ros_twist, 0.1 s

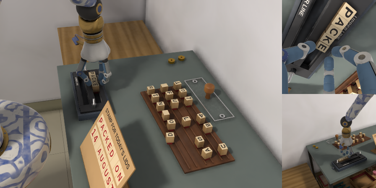R 403 283 858, 7 -1 -100, 100 7 7, 25, tips 0 -34 146, 12 7 147, -11 7 147. Base. Camera 270 -631 1499, 23 76 -61, 96 -27 3

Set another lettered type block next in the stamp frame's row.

twist: {linear: {x: 0.103, y: -0.145, z: 0.083}, angular: {x: -0.01, y: 0.04, z: -0.17}}
gripper: {position: 0.025}
thumb: {thumb_x: 0.000, thumb_y: 0.000, thumb_z: 0.000}
index: {index_x: 0.005, index_y: -0.010, index_z: 0.000}
middle: {middle_x: 0.000, middle_y: 0.000, middle_z: 0.000}
cmd_vel: {linear: {x: 0.000, y: 0.000}, angular: {z: 0.00}}
